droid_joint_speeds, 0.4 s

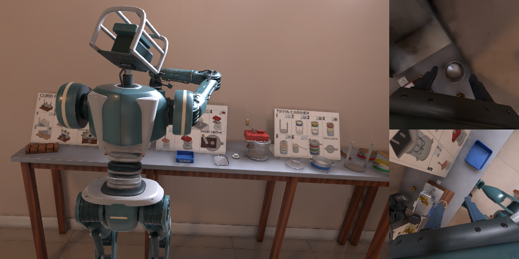R joints 108 26 -95 100 -73 91 121, 425 -65 264, -1 -1 -100, -73 -68 2, 50. L joints 82 14 -101 55 -110 75 92, 634 163 58, 24 25 -94, 71 -70 0, 75. Torso joints 403. Base. Camera -964 -204 690, 93 -6 -35, -3 -100 8

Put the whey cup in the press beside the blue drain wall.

[0.00, 0.00, 0.00, 0.00, 0.00, 0.00, 0.00, 0.54, -0.15, -0.10, -0.02, -0.25, -0.03, -0.15, -0.08, 0.32, 0.000, 0.000, 0.000, 0.000]
